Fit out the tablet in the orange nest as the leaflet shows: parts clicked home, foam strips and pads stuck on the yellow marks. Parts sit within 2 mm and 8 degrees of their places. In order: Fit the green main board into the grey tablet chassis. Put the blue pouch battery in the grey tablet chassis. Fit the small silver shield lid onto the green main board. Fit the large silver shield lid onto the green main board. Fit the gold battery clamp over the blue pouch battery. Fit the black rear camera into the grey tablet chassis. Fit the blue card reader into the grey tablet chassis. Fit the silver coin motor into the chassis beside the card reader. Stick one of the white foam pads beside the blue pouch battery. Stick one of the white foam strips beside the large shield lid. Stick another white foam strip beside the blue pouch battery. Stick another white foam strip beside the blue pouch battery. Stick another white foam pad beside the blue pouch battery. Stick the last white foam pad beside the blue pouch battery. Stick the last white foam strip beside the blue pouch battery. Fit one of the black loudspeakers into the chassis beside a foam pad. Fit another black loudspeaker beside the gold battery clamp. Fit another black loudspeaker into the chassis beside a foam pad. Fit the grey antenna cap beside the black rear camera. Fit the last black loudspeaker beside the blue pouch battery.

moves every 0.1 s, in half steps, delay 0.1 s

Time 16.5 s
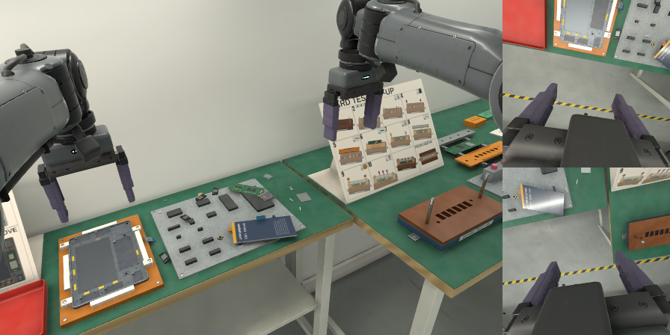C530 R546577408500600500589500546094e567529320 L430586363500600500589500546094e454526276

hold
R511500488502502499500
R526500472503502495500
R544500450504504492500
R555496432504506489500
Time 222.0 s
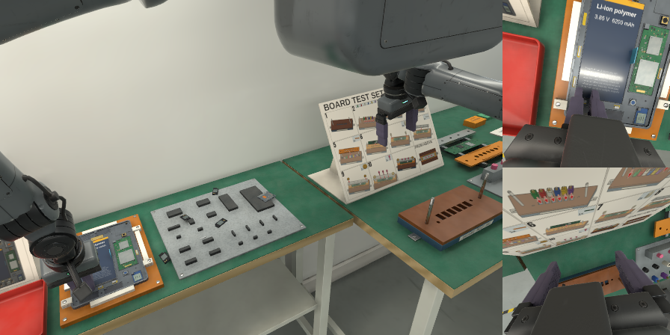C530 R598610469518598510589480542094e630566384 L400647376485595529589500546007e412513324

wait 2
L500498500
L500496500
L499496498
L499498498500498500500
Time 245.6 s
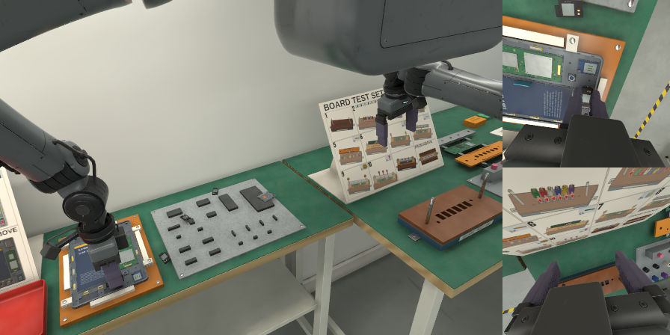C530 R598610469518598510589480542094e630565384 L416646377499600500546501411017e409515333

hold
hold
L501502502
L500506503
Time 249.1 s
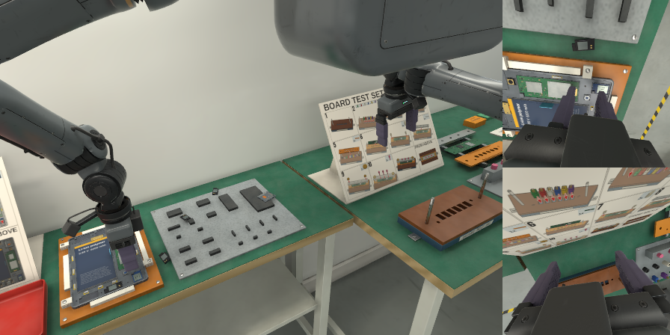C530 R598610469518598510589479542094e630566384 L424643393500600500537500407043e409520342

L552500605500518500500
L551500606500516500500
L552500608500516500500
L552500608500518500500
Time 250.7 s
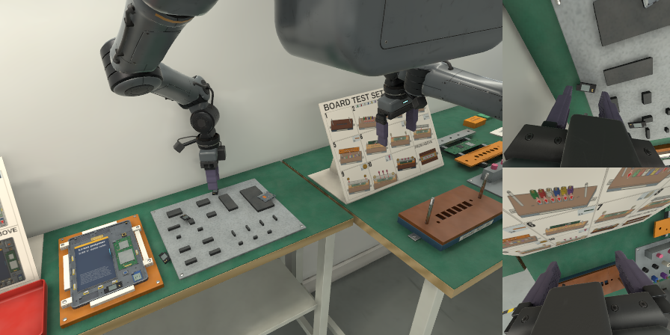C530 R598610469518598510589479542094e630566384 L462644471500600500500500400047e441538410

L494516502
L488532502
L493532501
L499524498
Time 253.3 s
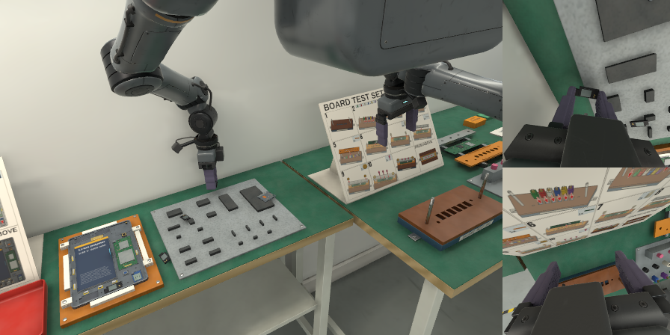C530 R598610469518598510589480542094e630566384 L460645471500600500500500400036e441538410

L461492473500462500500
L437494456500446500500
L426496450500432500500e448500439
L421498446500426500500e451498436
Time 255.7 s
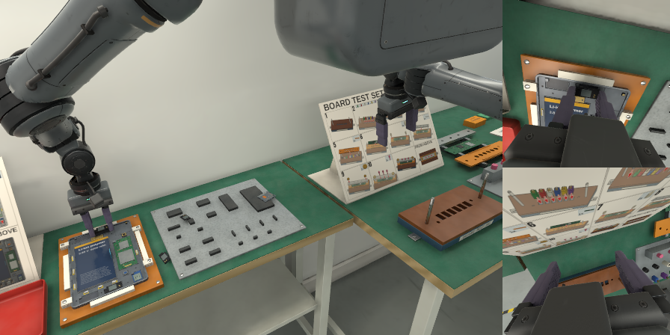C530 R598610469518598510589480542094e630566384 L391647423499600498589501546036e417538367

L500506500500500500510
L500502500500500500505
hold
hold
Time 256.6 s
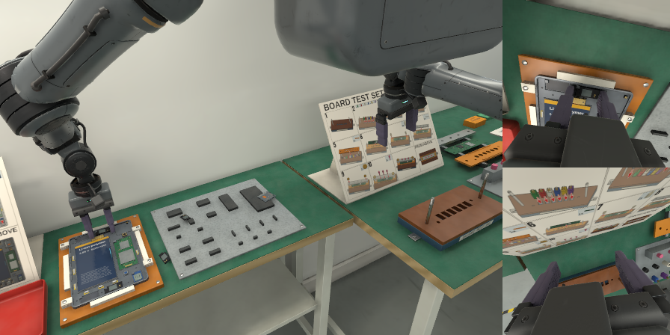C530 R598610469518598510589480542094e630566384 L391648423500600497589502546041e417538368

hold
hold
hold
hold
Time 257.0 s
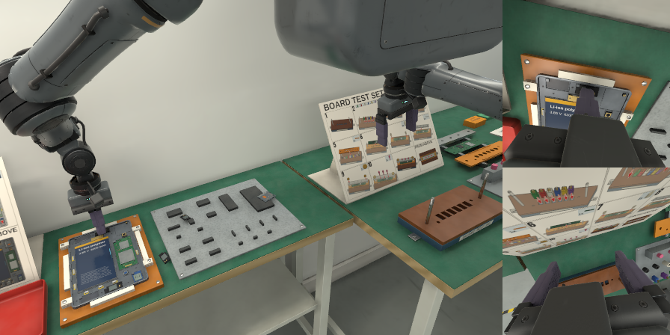C530 R598610469518598510589480542094e630566384 L391647423500600497589502546000e417538368

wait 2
L498502504503500500500
L497504505507500499500
L498506504
L500510500
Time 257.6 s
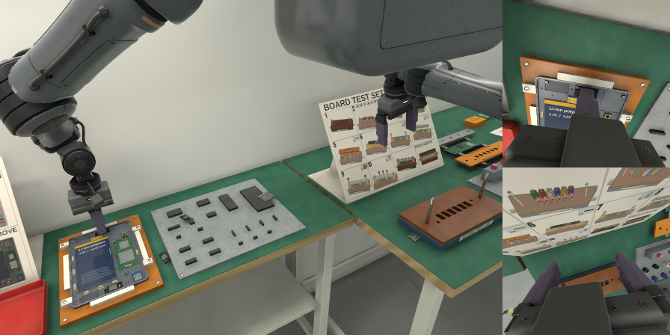C530 R598610469518598510589480542094e630566384 L391647423500600500589500546000e417538367

L500514500
L502518499
L502518499
hold
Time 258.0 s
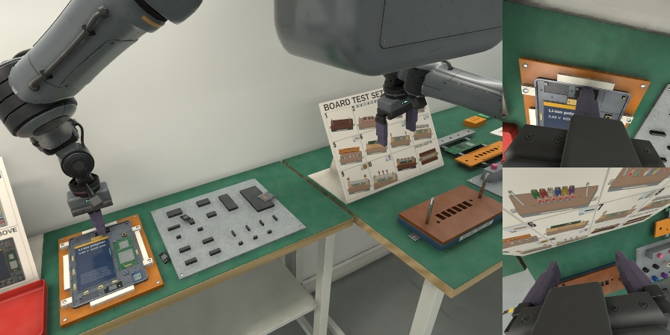C530 R598610469518598510589480542094e630566384 L390648423500600500589500546000e417538367

hold
L502504499
L504490499497500500528
L519476504496498498500
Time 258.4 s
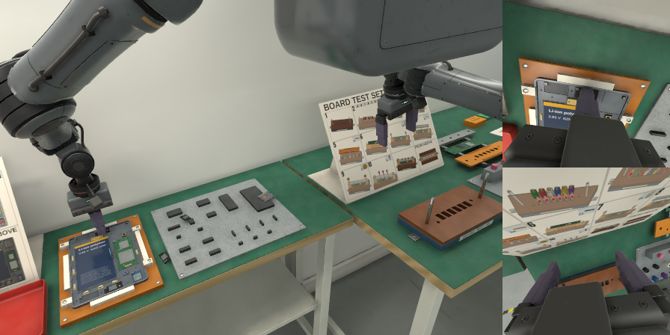C530 R598610469518598510589480542094e630566384 L391648423500600500589500546000e417538367

L536468512493496498500
L565478518490494495500
L590490526489492493500
L598496527488492492500
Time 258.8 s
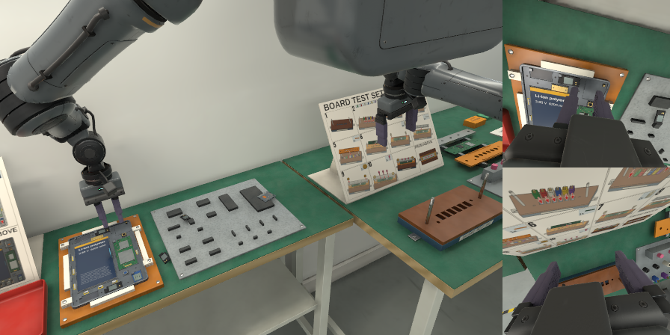C530 R598610469518598510589480542094e630566384 L401642427503600495587500549028e417538367

L598498527488492492500
L597500528488492492500e524516547
L600500528488492492500e521506556
L601500530488494492500e519496563
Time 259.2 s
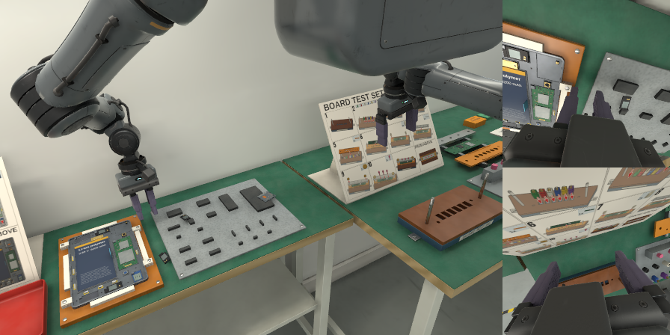C530 R598610469518598510589479542094e630566384 L426642433510598485583500555028e422542378

L594502528489494493500e519492563
L573506522493496495500e517492548
L548508514e512494529
L524506506e504498515
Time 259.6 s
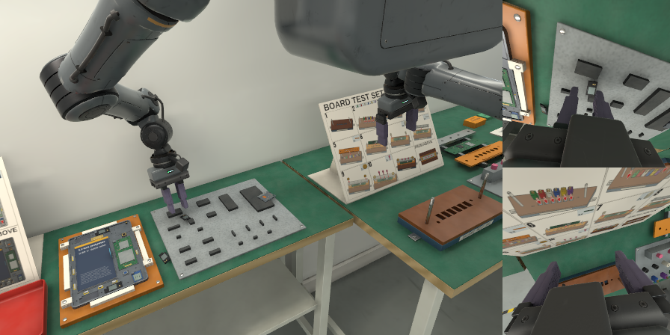C530 R598610469518598510589479542094e630566384 L442643438514597481582500557028e425541388

hold
hold
hold
L500514500
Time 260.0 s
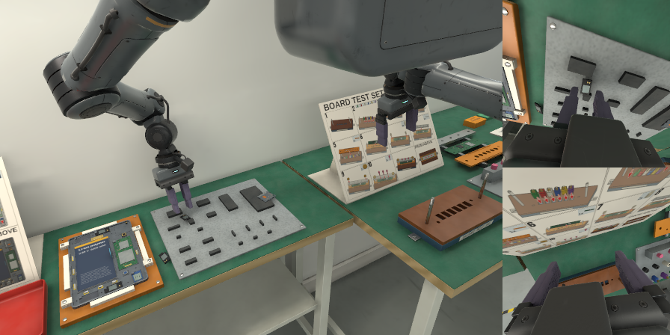C530 R598610469518598510589480542094e630566384 L443643439514597481582500557028e426540389

L500528500
L502530499
L500522500
L500516500
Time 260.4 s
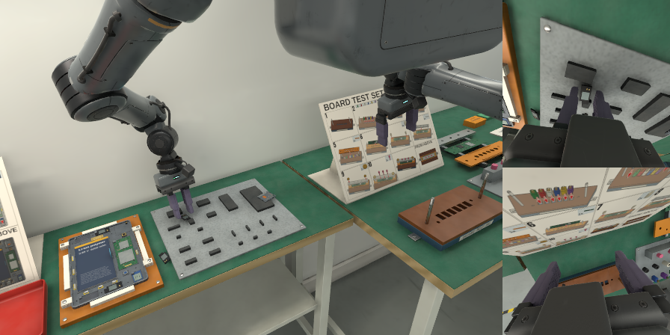C530 R598610469518598510589479542094e630566384 L444649438514597480582500557028e428542391

L500512500
L500508500
hold
L500504500500498500500
hold
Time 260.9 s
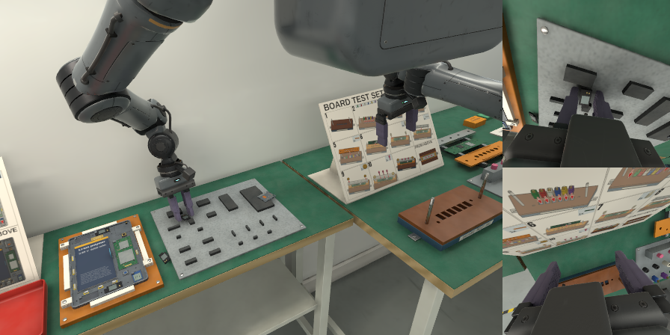C530 R598610469518598510589480542094e630566384 L444650438514597480582500557028e429543391

L500504500500500500500
hold
L500502500
L500500500500500500485
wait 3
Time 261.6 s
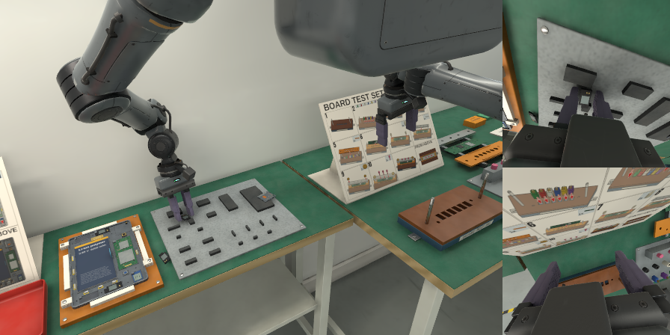C530 R598610469518598510589480542094e630566384 L444650439514597480582500558021e429543391

hold
L500492500
L500482500
L497470500
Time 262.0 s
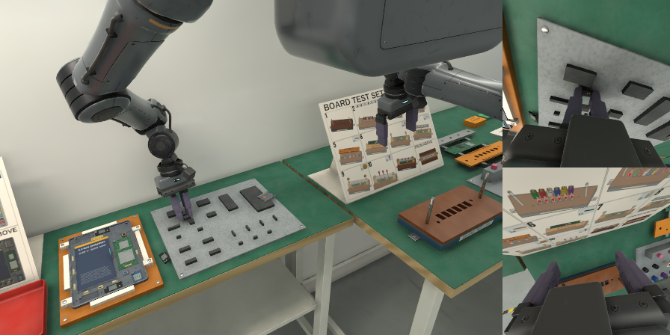C530 R598610469518598510589480542094e630566384 L444649438514597480582500558017e428542391

L498468501
L500478500
hold
hold
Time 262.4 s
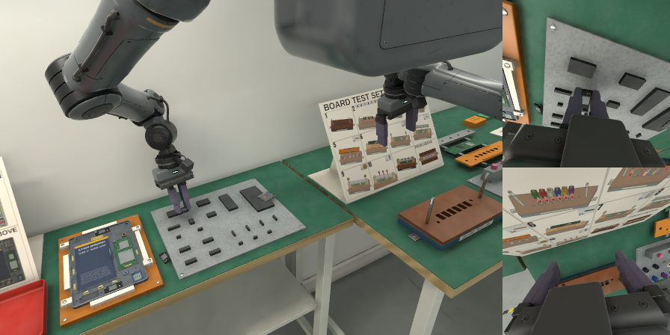C530 R598610469518598510589480542094e630566384 L443644439514597480582500558017e426541389

hold
L488500479501516502500
L473500455504536502500
L459502430507552502500
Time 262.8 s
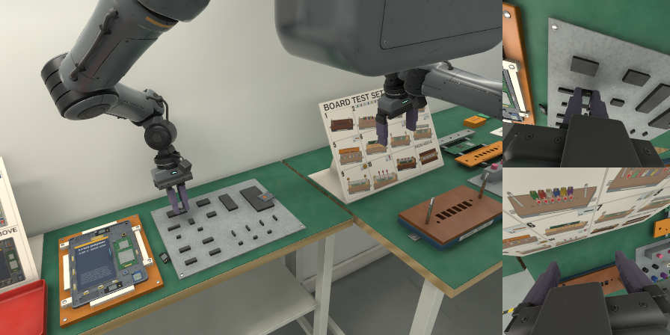C530 R598610470518598510589479542094e630566384 L442643436511597480586500550017e425540388

L452502418508564504500
L449502412510570502500
L449500412508570501500e457458418
L448500413507568499500
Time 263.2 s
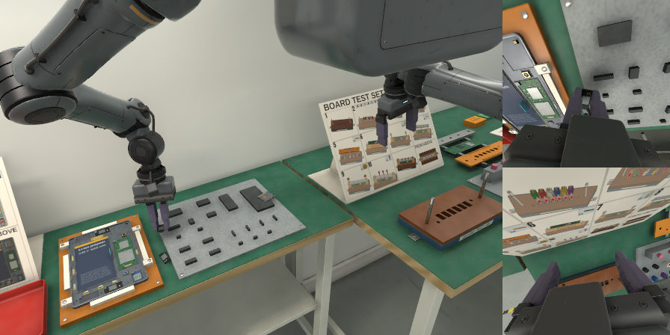C530 R598610469518598510589480542094e629566384 L430644415499599484600500497017e414533368

L449500415509570498500
L452500415510570497500
L452500412509572495500
L452500415509572495500
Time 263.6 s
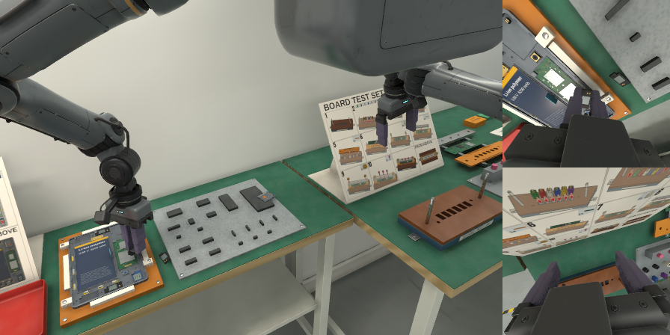C530 R598610469518598510589480542094e629566384 L420644399495600491588500452017e410526354

L452502415508570494500
L455504412505562493500
L456506417506552495500
L463510434503532497500
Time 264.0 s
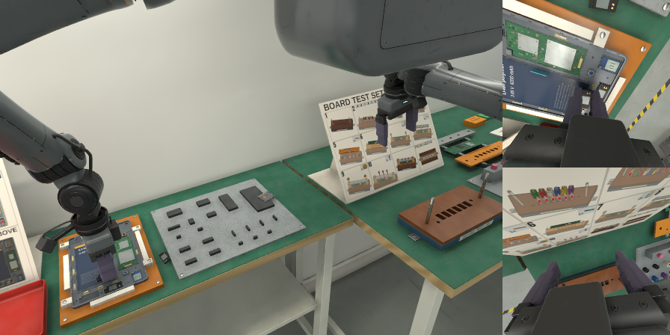C530 R598610469518598510589480542094e629566384 L410644380497600498554500416017e408516337

L475510455
L489506481
hold
L499500498
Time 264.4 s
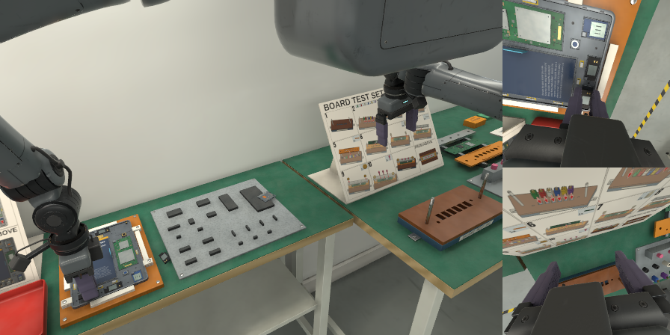C530 R598610469518598510589480542094e630566384 L405646371498600499546500411017e409513332

hold
L500502500
L501504502498500501500
L501506502
L501508502498500501500
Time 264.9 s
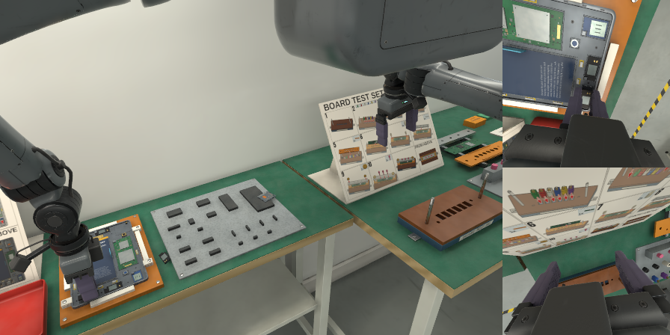C530 R598610469518598510589480542094e630566384 L405647371497600498546500411017e409513333

L502506499498500501510
L500502500500500500505
L499500498
hold
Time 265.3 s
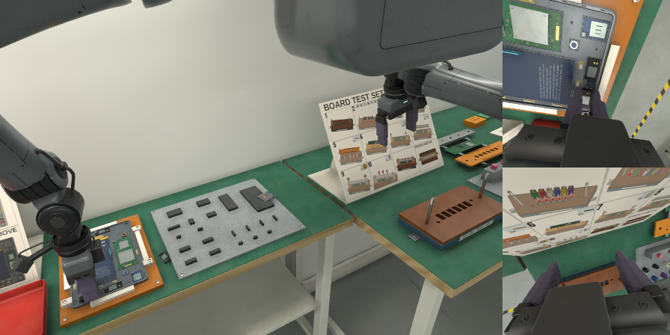C530 R598610469518598510589480542094e630566384 L405648371497600498546500411017e409514333

hold
hold
hold
hold
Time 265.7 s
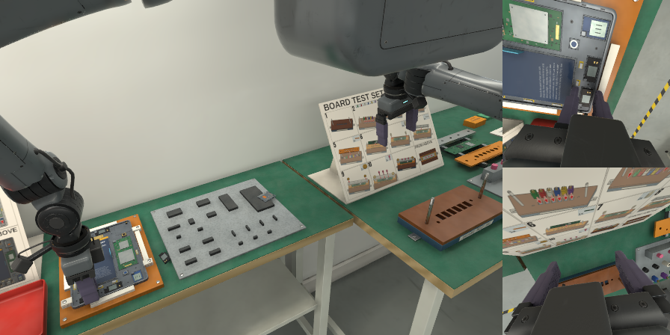C530 R598610469518598510589480542094e630566384 L405648371497600498546500411022e409514333

hold
L500496500
L500494500500500500478
hold
L501498502
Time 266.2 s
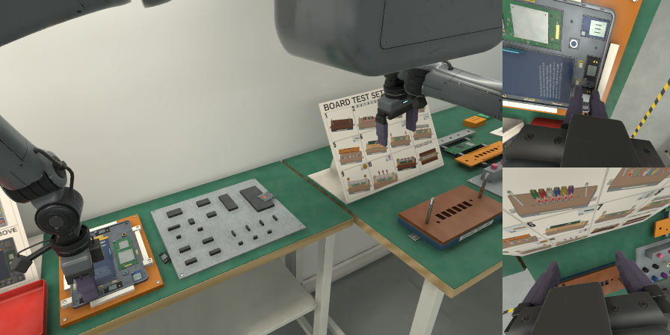C530 R598610469518598510589480542094e630566384 L405647371497600498546499411001e409513333

hold
hold
L498502501503500497500
L497504500503500495500
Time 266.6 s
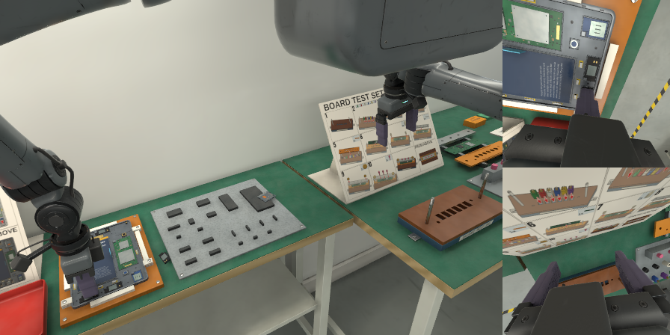C530 R598610469518598510589480542094e630566384 L405647371497600498546500411000e409513332

L499506498502500496500
L500510500
L502514499
L502518499
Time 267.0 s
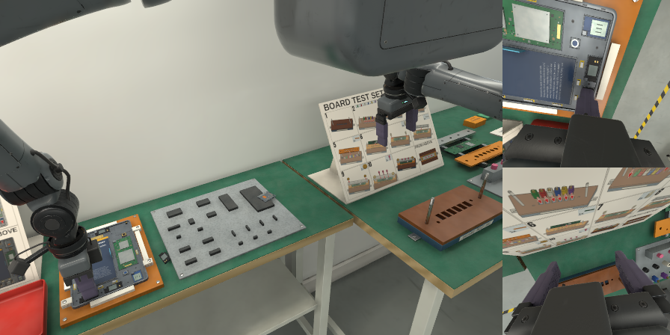C530 R598610469518598510589480542094e630566384 L405648371500600500546500411000e409514333

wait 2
L502516499
hold
L502514499
L502502499
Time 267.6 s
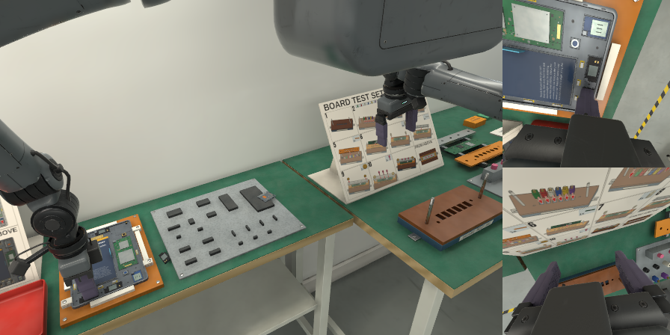C530 R598610469518598510589480542094e630566384 L405648371500600500546500411000e409514333

L504488502500500500540
L520476514500498500540
L537472534500496500540
L562480558502496499540e495504522
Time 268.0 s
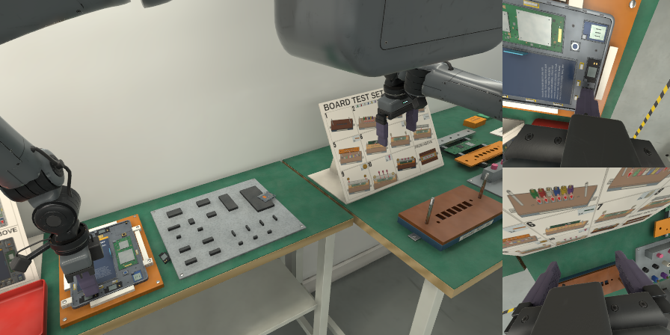C530 R598610469518598510589480542094e630566384 L407645372500600500547500412000e409512332

L582488572500494500540
L590494579500494500532
L590500579500494500500
L588500580500492500500
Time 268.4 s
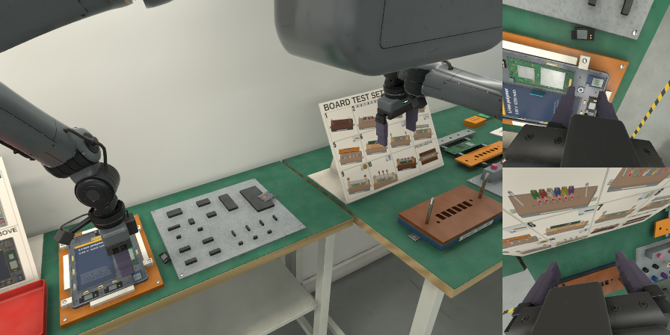C530 R598610469518598510589479542094e630566384 L423642387500600500550500414045e408516339

L588500580500492500500
L587500578500494500500e513546581
L589500577500494500500
L587500578500492500500
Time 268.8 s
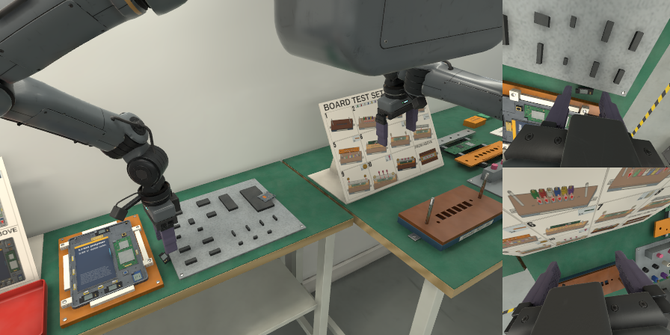C530 R598610469518598510589479542094e630566384 L443642404500600500555500417048e410527354

L589502577499492498500
L590502579499494498500
L588500580500494500500
L589500577500492500500e556532591
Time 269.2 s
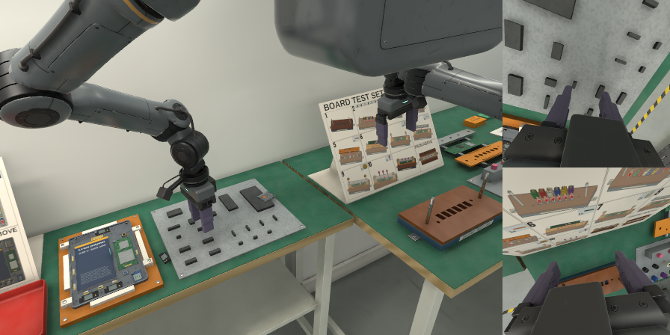C530 R598610469518598510589479542094e630566384 L465642424500600500560500420048e421540378

L589500577500492500500e562528592
L587500578500494500500e569526588
L588500580500494500500
L590498579500494500500
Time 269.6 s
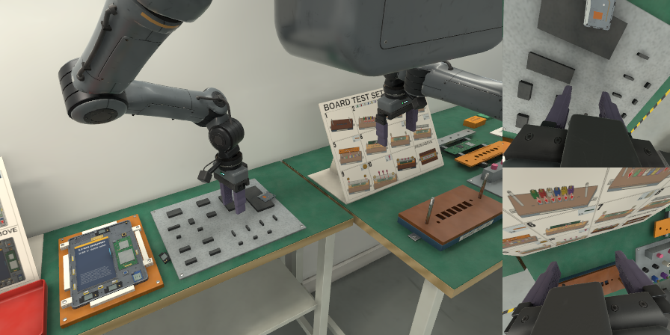C530 R598610469518598510589479542094e630566384 L482642439500600500564500423048e431544393

L586498574
L567500558
L545500541
L520500520
